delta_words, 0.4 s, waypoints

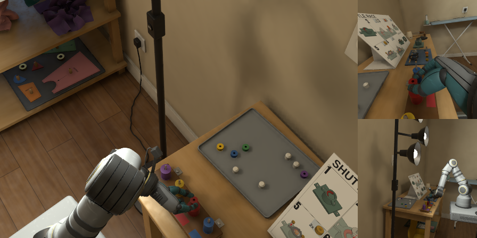R 35 1127 517, 74 61 27, 34 0 -94, 7, tips 13 26 104, 13 52 105, 5 38 53. Base. Camera 1214, 0 83 56, 100 0 0

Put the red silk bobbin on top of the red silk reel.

R left 1 down 13 close 7t501510497i502489496m500500500 B500500500
